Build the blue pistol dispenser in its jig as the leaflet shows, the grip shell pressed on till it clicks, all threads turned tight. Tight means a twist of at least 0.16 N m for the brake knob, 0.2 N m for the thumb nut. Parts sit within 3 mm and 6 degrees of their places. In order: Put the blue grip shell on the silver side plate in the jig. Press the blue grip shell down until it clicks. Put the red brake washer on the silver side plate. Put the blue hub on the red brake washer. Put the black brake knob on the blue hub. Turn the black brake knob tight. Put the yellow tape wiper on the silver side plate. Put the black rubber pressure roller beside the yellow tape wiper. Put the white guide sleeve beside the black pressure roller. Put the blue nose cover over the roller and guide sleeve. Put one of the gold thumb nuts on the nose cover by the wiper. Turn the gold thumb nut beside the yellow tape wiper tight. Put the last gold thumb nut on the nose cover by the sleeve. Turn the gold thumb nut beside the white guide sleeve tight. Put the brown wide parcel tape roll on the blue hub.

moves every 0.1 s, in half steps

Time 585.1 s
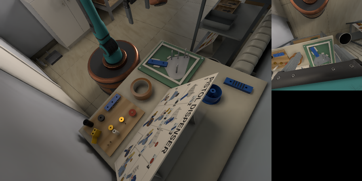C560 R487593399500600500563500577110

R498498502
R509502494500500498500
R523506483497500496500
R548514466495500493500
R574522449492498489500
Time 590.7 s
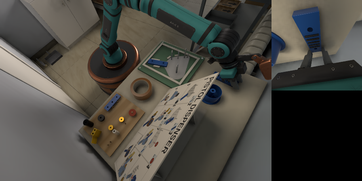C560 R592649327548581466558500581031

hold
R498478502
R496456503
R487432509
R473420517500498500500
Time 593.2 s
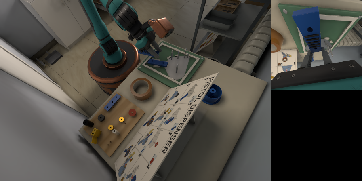C560 R505630370555581478536500593031

R489540504
hold
hold
hold
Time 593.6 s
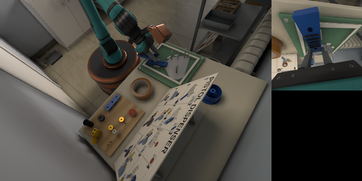C560 R504636370554581479536501593031

hold
R512498498500498500500
R525500491500496500500
R538502487500494500500
R544504483498494500500
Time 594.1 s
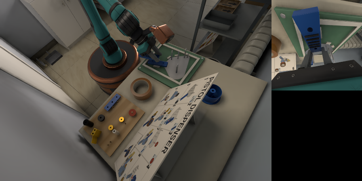C560 R507636369555581480534501594031

R544504483498492498500
R546504483498492498500
R542502486
R537502489500494500500
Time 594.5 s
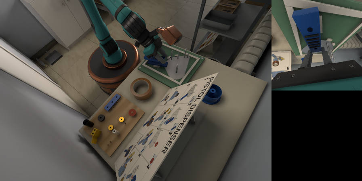C560 R514637366556581481530501595031

R525500493
hold
hold
hold
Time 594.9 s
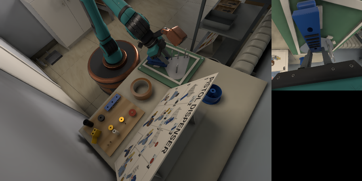C560 R518637365556581482529501596031

hold
R498500500
R496504501
R496508501498502500500
R498512502
R498512502
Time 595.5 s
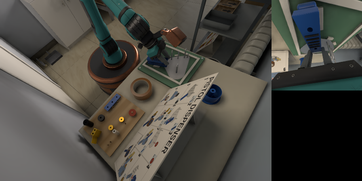C560 R517639365556581481529502596031

R498512502
R498512502
R498512502
R498510502
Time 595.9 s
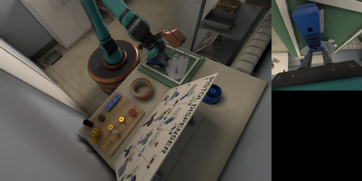C560 R517641365555581481529502596031

hold
R498502500
hold
hold
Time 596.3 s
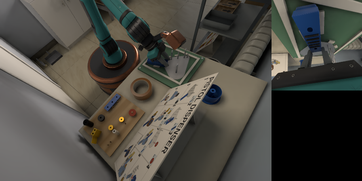C560 R517642365556581481530502596031

hold
R500498502500500500510
hold
hold
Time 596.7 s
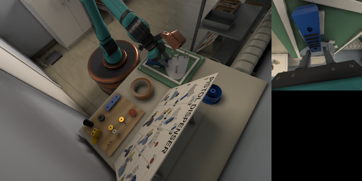C560 R517642365555581481530502596041

hold
R494496503
R481496508502502500500
R464496515502504502500
R449498520503506504500
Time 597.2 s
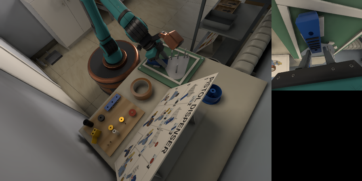C560 R514642366555581481531501595041

R441498524503508506500
R441498524503508506500
R449498522505508505500
R464498515
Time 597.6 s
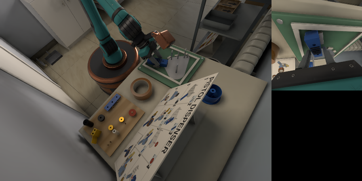C560 R505642369552583480535500594041

hold
hold
R498498502500500502460
hold
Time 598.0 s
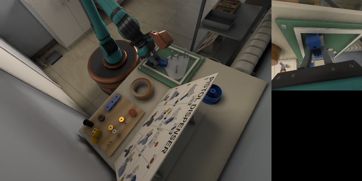C560 R504642370551584481536500593031

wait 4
R498500500
R498504500
R498506500
R500510502
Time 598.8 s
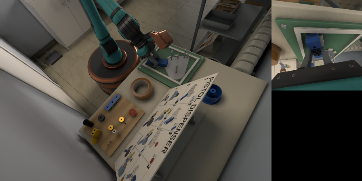C560 R504642370551584481535500594031

R500514502
R500518502
R500522502
R500526502
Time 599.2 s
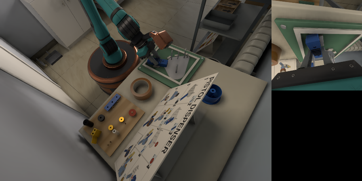C560 R504643370552583480535500593031

R500528500
R500532500500500502500
R500498500500500502500
hold
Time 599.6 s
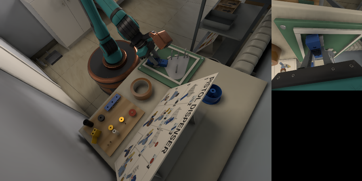C560 R504643370553583480536500593031

hold
R498498502
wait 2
R498498502501500504512
hold
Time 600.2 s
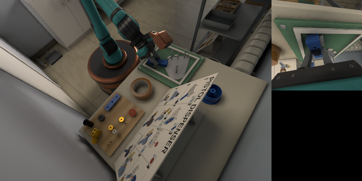C560 R504643370552583480536500593039

hold
hold
hold
hold
R498480502
